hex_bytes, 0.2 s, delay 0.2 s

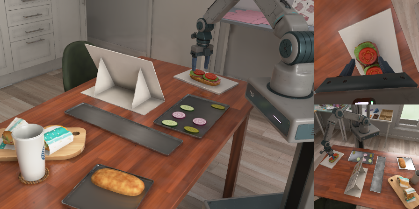R 256 639 1714, -1 100 0, 84 1 54, 70. Base. Camera 717, 2 45 89, 100 -5 0

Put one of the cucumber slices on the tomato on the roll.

68F6507DA80080772E703800800800
